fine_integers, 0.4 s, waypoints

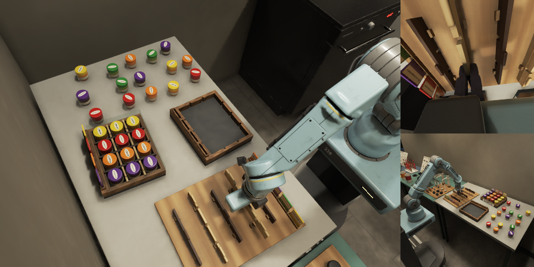R 579 -46 64, 0 0 -100, 100 -8 0, 5. Base. Camera 910 85 861, -36 -41 -84, -84 54 9
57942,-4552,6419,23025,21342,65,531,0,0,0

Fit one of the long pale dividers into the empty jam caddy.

58012,-4528,10610,23016,21353,55,30,1,-1,0
